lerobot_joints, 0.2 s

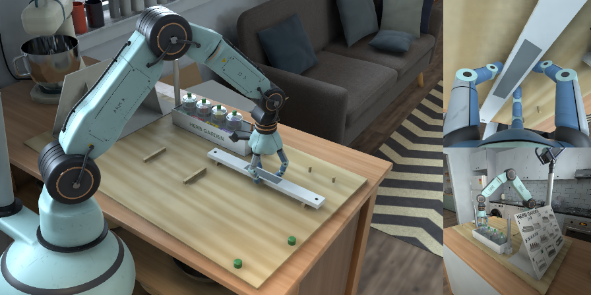R joints 25 30 97 5 45 -25, 462 -220 33, 2 0 -100, 100 -5 2, 55, tips 0 -35 147, 31 18 147, -31 18 147. Torso joints 280. Base. Camera -557 -840 889, 67 51 -54, 60 -80 0
{"j1.pos": 25.0, "j2.pos": 30.5, "j3.pos": 97.3, "j4.pos": 4.8, "j5.pos": 44.5, "j6.pos": -25.0, "grip.pos": 39, "thumb_x.pos": 0.0, "thumb_y.pos": -35.2, "thumb_z.pos": 146.8, "index_x.pos": 30.9, "index_y.pos": 17.9, "index_z.pos": 146.6, "middle_x.pos": -30.6, "middle_y.pos": 17.9, "middle_z.pos": 146.6, "t1.pos": 280.0, "forward.pos": 0.0, "left.pos": 0.0, "turn_left.pos": 0.0}

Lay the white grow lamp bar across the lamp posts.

{"j1.pos": 25.0, "j2.pos": 30.6, "j3.pos": 97.3, "j4.pos": 4.8, "j5.pos": 44.3, "j6.pos": -25.1, "grip.pos": 34, "thumb_x.pos": 0.0, "thumb_y.pos": -31.2, "thumb_z.pos": 144.8, "index_x.pos": 25.9, "index_y.pos": 14.9, "index_z.pos": 144.6, "middle_x.pos": -25.6, "middle_y.pos": 13.9, "middle_z.pos": 144.6, "t1.pos": 280.0, "forward.pos": -0.1, "left.pos": 0.1, "turn_left.pos": 0.0}
